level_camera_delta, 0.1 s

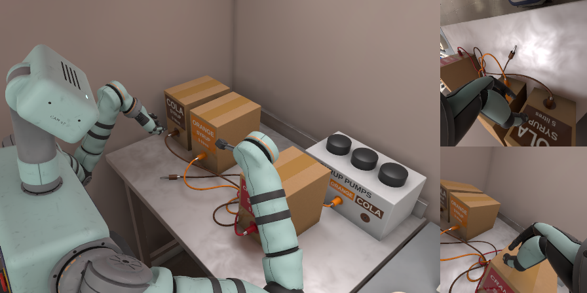R 81 591 723, -23 91 35, 62 -14 78, 3, tips 13 27 102, 14 49 102, 5 37 61. L -207 671 1035, 37 48 80, -56 -57 60, 23, tips 14 -15 104, 13 -64 105, 5 -36 61. Base. Camera 828, 0 60 80, 100 0 0

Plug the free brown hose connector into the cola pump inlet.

R459518528500493498515t499491502i498512503m500500501 L498493496499501499501t500500500i501500500m500500501 B500500500
